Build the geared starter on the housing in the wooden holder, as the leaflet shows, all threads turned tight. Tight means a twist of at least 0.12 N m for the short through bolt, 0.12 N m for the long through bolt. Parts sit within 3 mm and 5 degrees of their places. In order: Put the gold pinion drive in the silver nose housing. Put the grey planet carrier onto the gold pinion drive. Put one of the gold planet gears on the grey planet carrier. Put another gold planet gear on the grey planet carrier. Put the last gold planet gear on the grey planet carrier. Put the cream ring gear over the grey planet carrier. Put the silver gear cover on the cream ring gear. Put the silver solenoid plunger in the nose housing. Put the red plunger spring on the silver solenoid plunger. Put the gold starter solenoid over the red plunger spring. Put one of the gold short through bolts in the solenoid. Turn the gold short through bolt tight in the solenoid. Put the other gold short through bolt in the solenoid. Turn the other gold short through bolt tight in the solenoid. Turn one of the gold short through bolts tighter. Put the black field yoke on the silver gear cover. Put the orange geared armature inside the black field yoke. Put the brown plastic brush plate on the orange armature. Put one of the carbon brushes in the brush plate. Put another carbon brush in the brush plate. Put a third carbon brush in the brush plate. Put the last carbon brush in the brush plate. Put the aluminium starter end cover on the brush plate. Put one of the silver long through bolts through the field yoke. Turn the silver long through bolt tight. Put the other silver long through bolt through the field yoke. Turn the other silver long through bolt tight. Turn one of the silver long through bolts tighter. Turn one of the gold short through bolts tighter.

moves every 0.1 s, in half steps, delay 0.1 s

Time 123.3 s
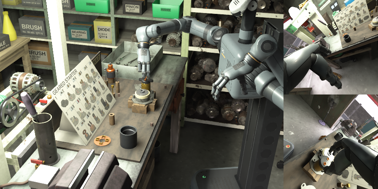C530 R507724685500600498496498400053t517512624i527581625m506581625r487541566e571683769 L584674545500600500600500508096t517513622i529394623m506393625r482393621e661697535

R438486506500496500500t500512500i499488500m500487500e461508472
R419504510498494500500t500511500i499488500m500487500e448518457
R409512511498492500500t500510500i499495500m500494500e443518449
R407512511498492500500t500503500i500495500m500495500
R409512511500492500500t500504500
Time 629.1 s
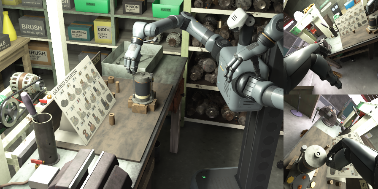C530 R491713671498600497454496411010t517534624i525560624m506561624r487540567e565674758 L594656546500600500600500508096t517513622i529394623m506393625r482393621e659685535

Rt502518493i499487497m500488496r500500497
Rt503525489i499484494m500486493
Rr500500497
Rr500500497
Rm500488494r500500497
Rr500500497
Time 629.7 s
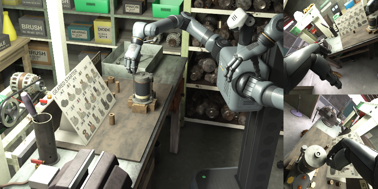C530 R491713671498600496454496411004t517537622i524556624m506558624r487540562e565674758 L594656546500600500600500508096t517513622i529394623m506393625r482393621e659685535

hold
R500498500500510500500t502523490r500501497
R502498500500524500500
R502498500500540500500
R500498500500552500500r500501498e514480503
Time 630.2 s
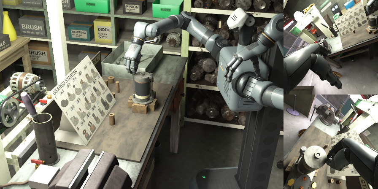C530 R491713671498600497447496415004t516537622i524556624m506558624r487541558e566673759 L594656546500600500600500508096t517513622i529394623m506393625r482393621e659685535

R500498498500558500500
R500498498500560500500
R500498500500560500500t507523490i499488495r500501500
R498498500500560500500
R498498500500560500500t511523491i499490496m500486493r500501500
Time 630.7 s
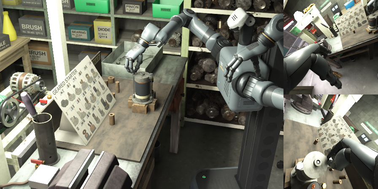C530 R491713671496600499412496453003t511537622i524554624m506559624r487542557e567669758 L594656546500600500600500508096t517513622i529394623m506393625r482393621e659685535

R498496500500560500500e481482472
R498496500500560500500
R498498502500560500500t513525490i499493497m500484493
R498498504500554500500t506524490m500482491
R498498504500544500500t505523490i499493497m500482491
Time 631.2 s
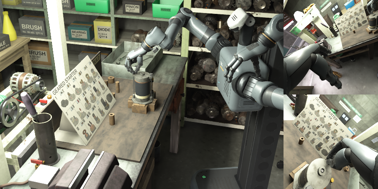C530 R491712670495600501401495510000t517538622i524548622m506561626r486543557e560665748 L594656546500600500600500508096t517513622i529394623m506393625r482393621e659685535

R500500504500526498500
hold
R503500510500504498500t502522490m500483492
R505500510
R505502508
